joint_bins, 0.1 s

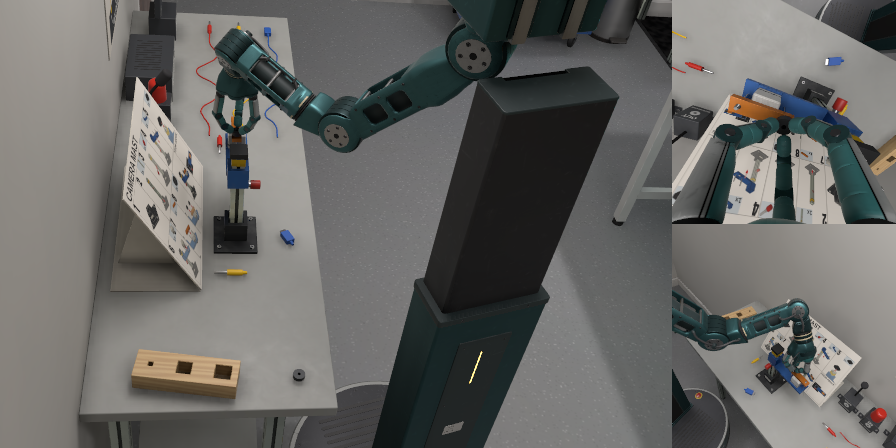R joints -45 34 81 -36 -98 -123, 475 304 244, -3 0 -100, -92 40 3, 15, tips 0 -16 153, 13 8 152, -13 8 153. Torso joints 825. Base. Camera -960 754 1360, 66 -33 -68, -35 -93 12

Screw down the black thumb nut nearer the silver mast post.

133 122 137 154 144 87 22 128 128 128 128 128 128 128 128 128 128 128 128 128
